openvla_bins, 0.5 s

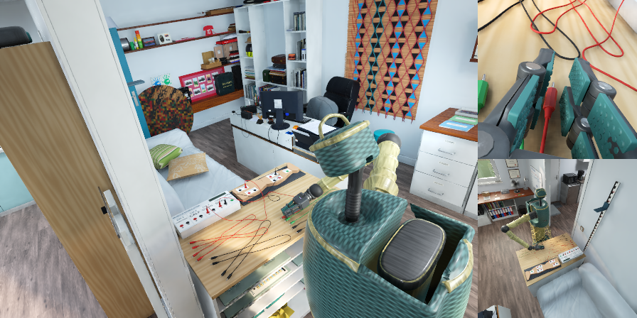R 285 320 1623, -83 55 -13, -40 -41 82, 18. Base. Camera 1954, -13 -87 -48

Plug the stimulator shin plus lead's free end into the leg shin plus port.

129 136 132 128 128 129 41 128 128 128
